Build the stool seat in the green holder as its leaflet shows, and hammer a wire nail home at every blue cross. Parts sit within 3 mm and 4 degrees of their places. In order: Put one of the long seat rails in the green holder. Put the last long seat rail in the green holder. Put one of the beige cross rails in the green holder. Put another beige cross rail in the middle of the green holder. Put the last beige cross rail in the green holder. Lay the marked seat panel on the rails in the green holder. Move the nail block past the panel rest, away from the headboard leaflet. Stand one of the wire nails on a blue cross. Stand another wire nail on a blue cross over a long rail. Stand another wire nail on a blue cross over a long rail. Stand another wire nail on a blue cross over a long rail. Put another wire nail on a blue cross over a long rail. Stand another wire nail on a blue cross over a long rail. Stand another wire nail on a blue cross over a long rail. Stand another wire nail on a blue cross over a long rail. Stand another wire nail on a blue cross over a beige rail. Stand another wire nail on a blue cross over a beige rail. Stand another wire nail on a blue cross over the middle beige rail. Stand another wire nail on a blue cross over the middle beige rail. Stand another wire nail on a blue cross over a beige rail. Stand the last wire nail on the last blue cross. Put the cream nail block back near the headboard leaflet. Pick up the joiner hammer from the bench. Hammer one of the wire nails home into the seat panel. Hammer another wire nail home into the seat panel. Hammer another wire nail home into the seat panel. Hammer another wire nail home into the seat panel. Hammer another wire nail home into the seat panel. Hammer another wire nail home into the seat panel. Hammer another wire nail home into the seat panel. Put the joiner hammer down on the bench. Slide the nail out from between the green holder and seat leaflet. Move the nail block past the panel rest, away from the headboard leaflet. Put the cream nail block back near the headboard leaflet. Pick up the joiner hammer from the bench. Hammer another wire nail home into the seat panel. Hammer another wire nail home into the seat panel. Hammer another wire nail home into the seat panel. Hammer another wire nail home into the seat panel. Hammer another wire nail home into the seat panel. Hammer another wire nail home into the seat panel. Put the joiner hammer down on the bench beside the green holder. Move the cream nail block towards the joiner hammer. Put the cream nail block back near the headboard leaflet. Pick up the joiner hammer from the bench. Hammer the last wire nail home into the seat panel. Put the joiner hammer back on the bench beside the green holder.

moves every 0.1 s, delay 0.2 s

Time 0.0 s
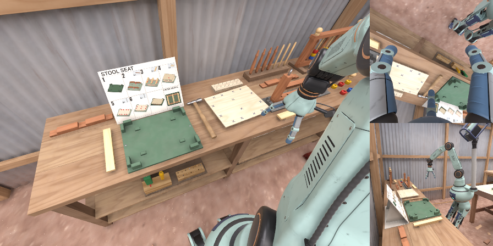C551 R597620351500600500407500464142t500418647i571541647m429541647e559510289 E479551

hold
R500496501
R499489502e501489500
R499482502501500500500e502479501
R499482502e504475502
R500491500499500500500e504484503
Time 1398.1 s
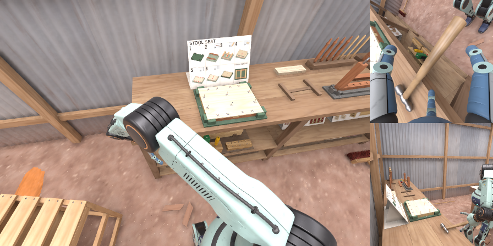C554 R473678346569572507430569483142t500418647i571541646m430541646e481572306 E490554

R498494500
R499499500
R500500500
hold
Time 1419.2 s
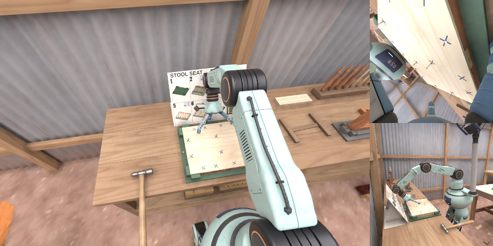C554 R537672367511575435579533552142t500391627i596555629m405555629e540574338 E490554

R490500499
R490500499
R490500498
R490500498
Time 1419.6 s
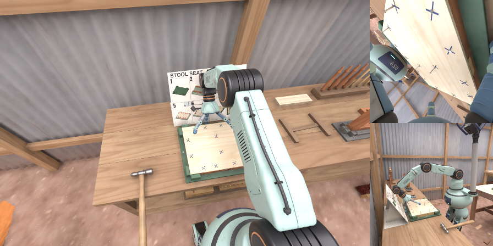C554 R533672367512575435579533552142t500391627i596555629m405555629e537574338 E490554

R490500498
R490500498
R491500499
R492500499
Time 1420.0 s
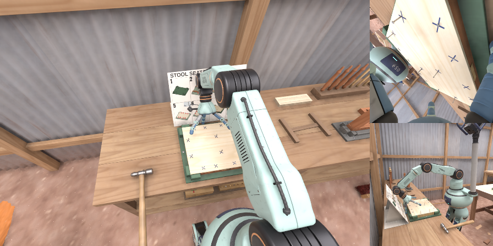C554 R528672366512575435579533552142t500391627i596555629m405555629e535574337 E490554

R495500499
hold
hold
hold
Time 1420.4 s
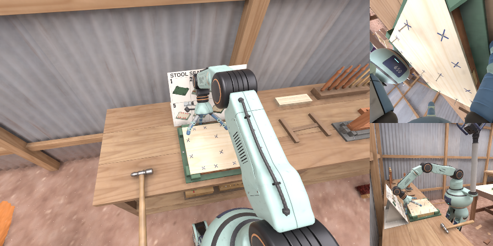C554 R525672365511575435579533552142t500391627i596555629m405555629e533574337 E490554

hold
R500495500
R502490501
R508491502
R514496502
R518498502
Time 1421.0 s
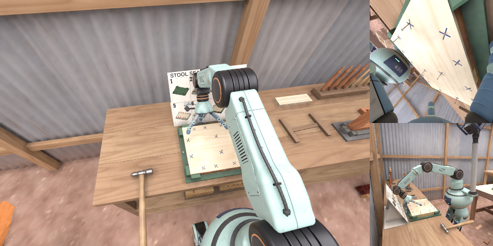C554 R525669365511575435579533552142t500391627i596555629m405555629e533573337 E490554

R520499503
R520500503
R521501503
R519500503
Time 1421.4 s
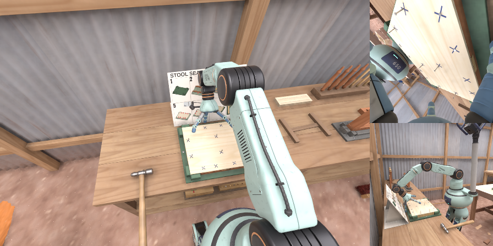C554 R533668367511575435579533552142t500391627i596555629m405555629e537571337 E490554

R516500502
R509500501
hold
hold
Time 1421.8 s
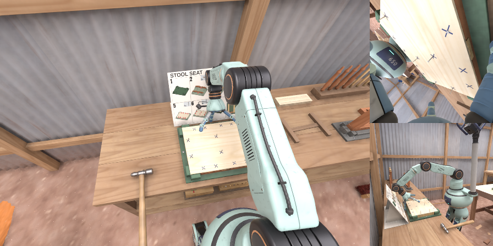C554 R541668368511575435579533552142t500391627i596555629m405555629e542572338 E490554

R500500500
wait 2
R498503501
R497506502
R495507502499500500500
R494506501
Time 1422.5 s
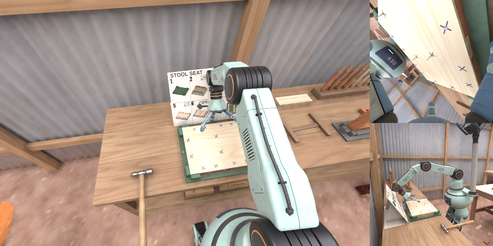C554 R541669368511575435579533552142t500391627i596555629m405555629e542572338 E490554

R494504500499500500500
R494501500
R493501499
R492500499
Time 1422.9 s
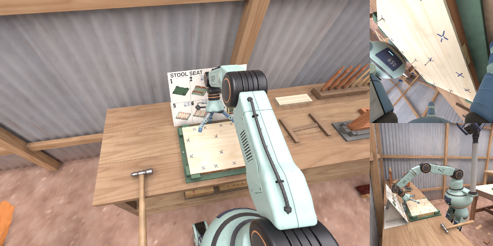C554 R539671369511574434579534551142t500391627i596555629m405555629e541576338 E490554

R492500498
R492500498
R492500499
R492500499
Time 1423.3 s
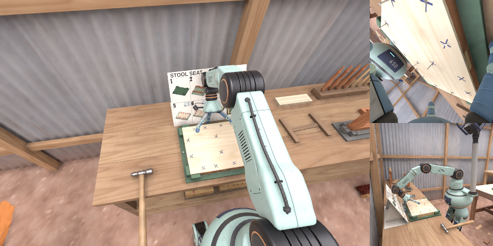C554 R536671368511574434579534551142t500391627i595555629m405555629e539576338 E490554

R492500499
R492500499
R495500499
hold
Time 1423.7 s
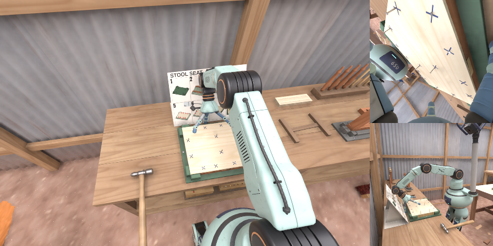C554 R532671367512574434579534551142t500391627i595555629m405555629e537576338 E490554

hold
hold
hold
R501495499501500500500
R504490497502500500500
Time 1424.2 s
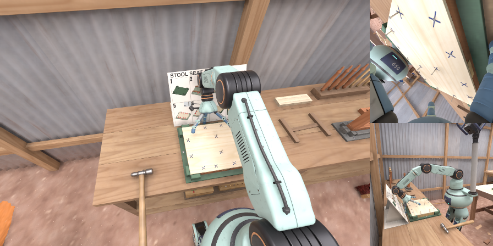C554 R531671367511574434579534551142t500391627i595555629m405555629e536576338 E490554

R510491498
R516496500
R519498500
R518498500
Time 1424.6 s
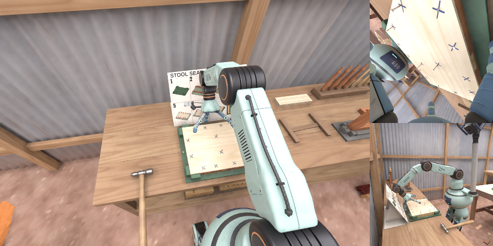C554 R534668367511575435579533552142t500391627i595555629m405555629e538571337 E490554

R511499500
hold
hold
hold
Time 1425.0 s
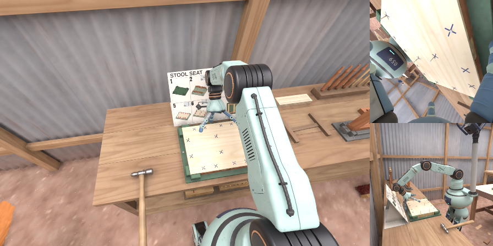C554 R540668367511575435579533552142t500391627i595555629m405555629e541570337 E490554

hold
R500503500502500500500
R501506499504500501500
R501508499505500501500
R502508499505500501500
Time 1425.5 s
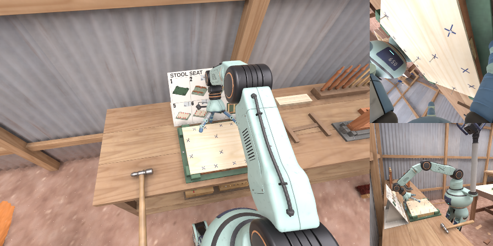C554 R540668367511576436579532552142t500391627i595555629m405555629e541570337 E490554

R502508499505500501500
R501508500505500501500
R501508500504500500500
R501507499504500500500
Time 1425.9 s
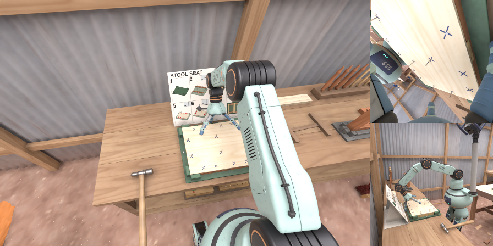C554 R541672366510580441578530554142t500391627i596555629m405555629e542566336 E490554

hold
hold
hold
R500500501
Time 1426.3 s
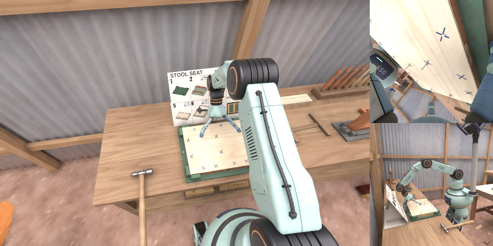C554 R541675366510584446578527556142t500391627i596555629m405555629e542565335 E490554

R500500502
R500501502
R500501502
R500500503
R499500503i501501499
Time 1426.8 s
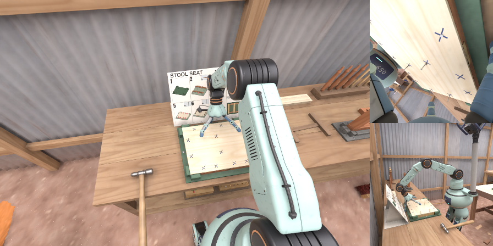C554 R541675367510584446578527556142t500391627i595555629m405555629e542565336 E490554

R499500503
R499500503i502502498
R500500503i503502497
R500500502
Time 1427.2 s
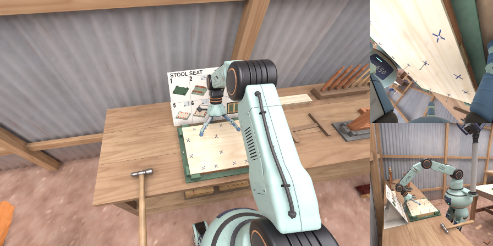C554 R541675368510584446578527556142t500391627i594554630m405555629e542566336 E490554

R500500502
Ri503501497
hold
hold
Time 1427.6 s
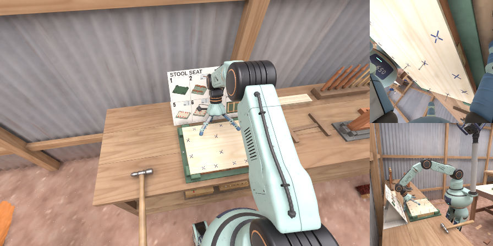C554 R541675369510583446578527556142t500391627i595555629m405555629e542567336 E490554

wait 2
R498498500
R497495499499500500500
R495494498
R494495498498500500500i500500499
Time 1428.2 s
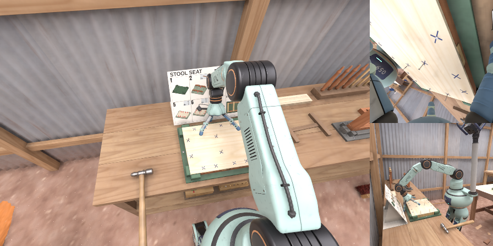C554 R540674369510583446578527556142t500391627i596555628m405555629e542567336 E490554

R492496499i499500501
R490498499498500500500
R489499499498500500500
R490500499498500500500
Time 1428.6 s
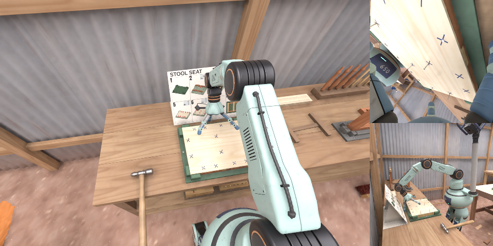C554 R538672368510582444578528555142t500391627i595554629m405555629e540566336 E490554

R494500500
hold
hold
hold
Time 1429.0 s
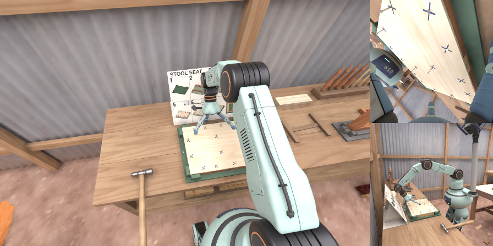C554 R534672368510581442578530555142t500391627i596555629m405555629e538568336 E490554

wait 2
R500501500
R500502500
R500503500
hold
R500502500
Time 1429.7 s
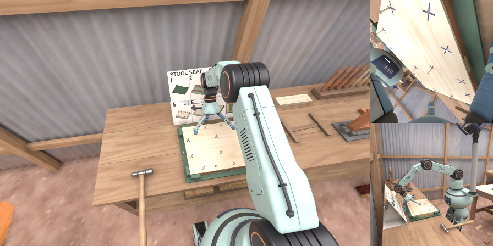C554 R534672368510581442578530555142t500391627i596555629m405555629e538568336 E490554

R500502500
R500503500
hold
R500502500
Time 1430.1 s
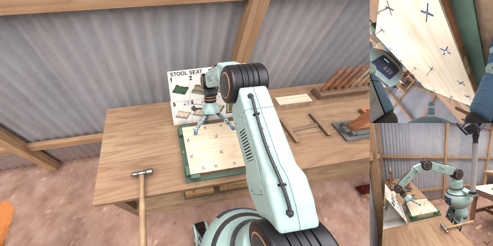C554 R534673368510581442578530555142t500391627i596555629m405555629e538569336 E490554

R500502500
R500500500500500500500
hold
hold
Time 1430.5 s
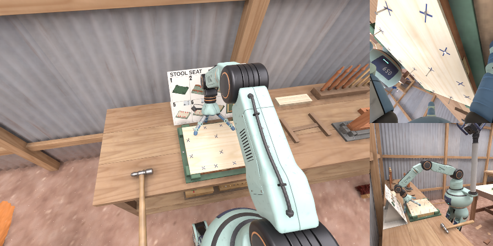C554 R534674368510581443578529555142t500391627i596555629m405555629e538569337 E490554

hold
hold
hold
Ri500499500
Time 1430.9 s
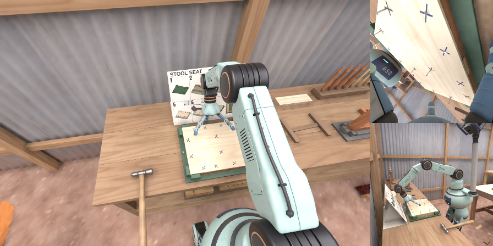C554 R534674368510581443578529555142t500391627i596555629m405555629e538569336 E490554

R503500501i500499499
R507500501
R508501501
R508501501i502502497
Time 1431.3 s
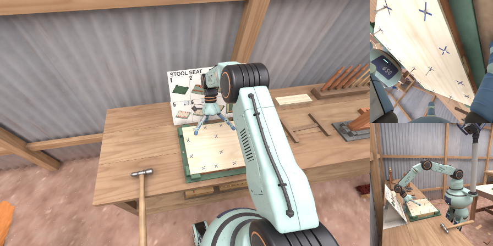C554 R535674368510581443578529555142t500391627i594553630m405555629e539569336 E490554

R509500501i504504496
R509500501i504505495
R508500502i505505495
R508500502i504503496
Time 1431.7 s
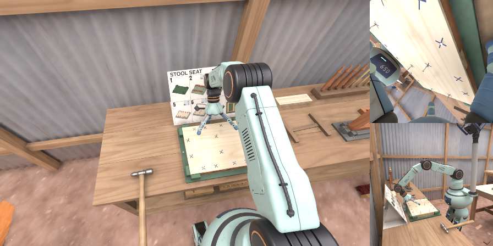C554 R538674369510581443578529555142t500391627i593553630m405555629e541569337 E490554

R508501501
R508500501
R508500502i500500499
R508500502i499500500
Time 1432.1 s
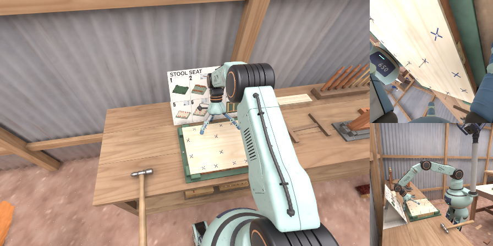C554 R542674369510581442578530555142t500391627i597556627m405555629e542569337 E490554

R508500501i500499500
R507500501i502501499
R504500501i502501498
Ri501501499
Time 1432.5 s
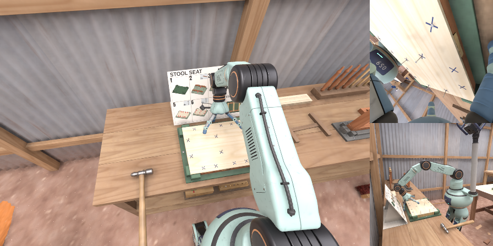C554 R545674370510581442578530555142t500391627i594554630m405555629e544570337 E490554

hold
hold
hold
hold
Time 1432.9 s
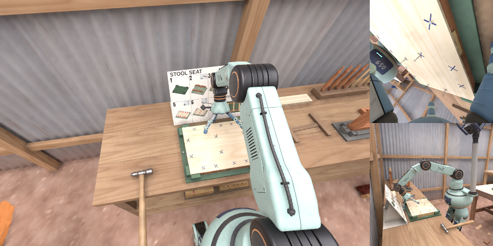C554 R546674370510581442578529555142t500391627i596556628m405555629e545570337 E490554

R500498499
R500496500
R500497501
R500499503
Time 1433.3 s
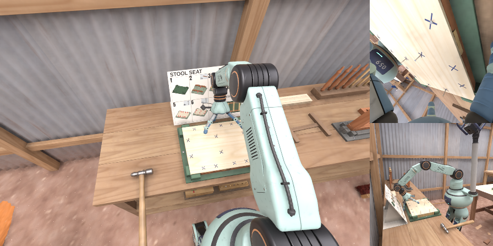C554 R546673370510581442578529555142t500391627i596556628m405555629e545569337 E490554

R500500503
R500500503
R499500503
hold
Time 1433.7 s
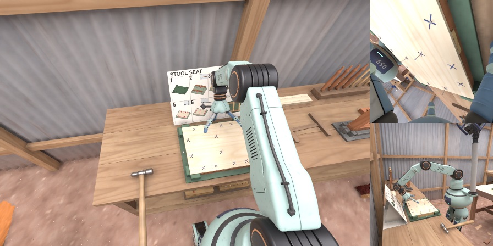C554 R546673371510581442578530555142t500391627i596555629m405555629e545570337 E490554

R500500500i501500499
R501500497
hold
hold
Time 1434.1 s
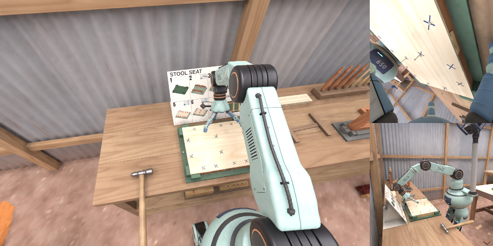C554 R546672371510581442578529555142t500391627i595555629m405555629e545570337 E490554

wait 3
R500501500
R500502500
R499503500
R499503500
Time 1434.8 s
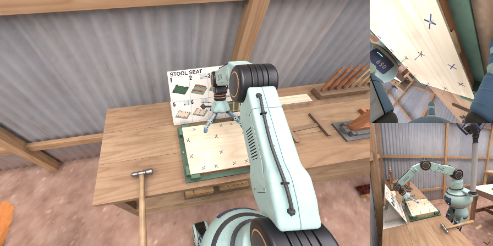C554 R546673371510581442578529555142t500391627i595555629m405555629e545570337 E490554

R500502500
R500502500
R500503500
R500504500
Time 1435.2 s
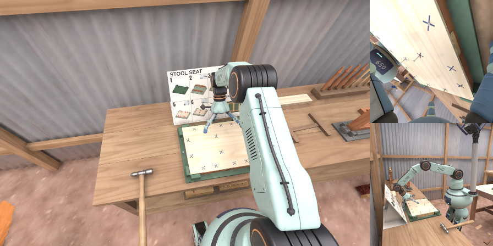C554 R546674371510581442578529555142t500391627i595555629m405555629e545570338 E490554

R500500500500500500500i501501499
hold
hold
Ri501502499
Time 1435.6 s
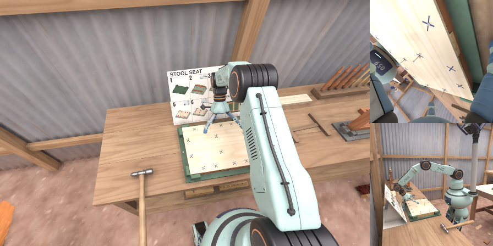C554 R546674371510582444578529555142t500391627i595554629m405555629e545570337 E490554

Ri501502498
hold
Ri502501498
hold
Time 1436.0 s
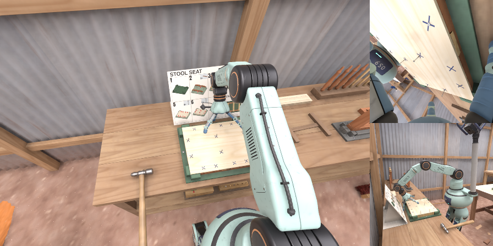C554 R546674371510582443578529555142t500391627i595555629m405555629e545570337 E490554

Ri502501498
hold
hold
hold
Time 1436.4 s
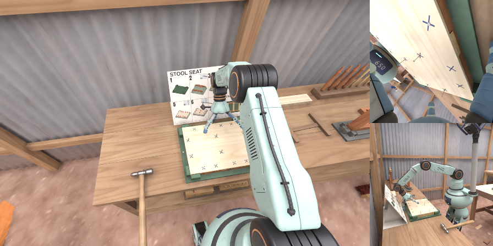C554 R546674371510582443578529555142t500391627i595555629m405555629e545570337 E490554

R500501500i502501498
hold
Ri503502497
hold
hold
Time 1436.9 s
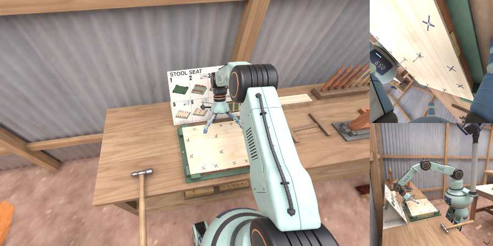C554 R546674371510582443578529555142t500391627i595555629m405555629e545570338 E490554

Ri502501498
hold
R501501501
R505501501
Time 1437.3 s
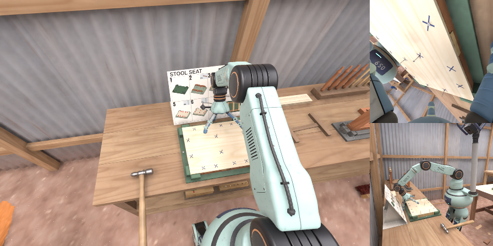C554 R546674371510582443578529555142t500391627i596556628m405555629e545570337 E490554

R508501502
R510500502i501501499
R511500502
R510501502
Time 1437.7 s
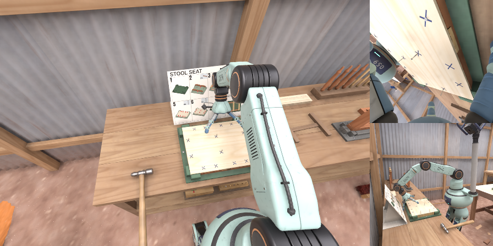C554 R547674371510582443578529555142t500391627i596555628m405555629e546570338 E490554

R510501501i500501499
R510501501i500502499
R510501502
R510500501i499502499
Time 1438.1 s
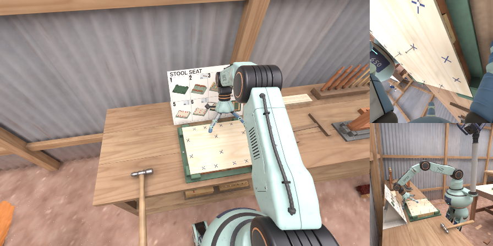C554 R552674372510582443578529555142t500391627i597555628m405555629e548571338 E490554

R510500501
R510501501
R510501501
R511501501
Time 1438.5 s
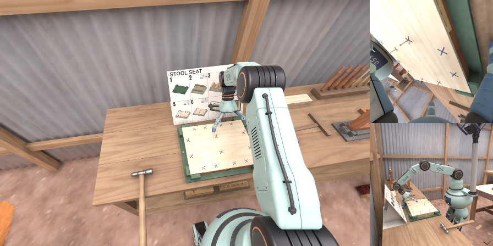C554 R557674373510582443578529555142t500391627i594555630m405555629e551571338 E490554

R511501502i503503496
R510501502i504503496
R509501501
Ri505504495
